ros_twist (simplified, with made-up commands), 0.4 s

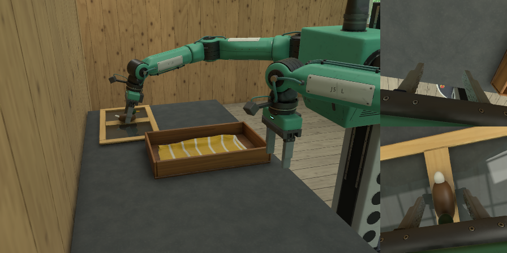R 798 -363 34, 30 0 -96, -1 -100 0, 70. L 465 289 133, 0 0 -100, -1 -100 0, 70. Base. Camera 861 939 522, -23 -89 -39, -97 26 -2

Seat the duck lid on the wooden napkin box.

right_twist: {linear: {x: 0.001, y: -0.003, z: -0.002}, angular: {x: 0.00, y: -0.01, z: 0.00}}
right_gripper: {position: 0.000}
left_twist: {linear: {x: 0.000, y: 0.000, z: 0.000}, angular: {x: 0.00, y: 0.00, z: 0.00}}
left_gripper: {position: 0.070}
cmd_vel: {linear: {x: 0.000, y: 0.000}, angular: {z: 0.000}}
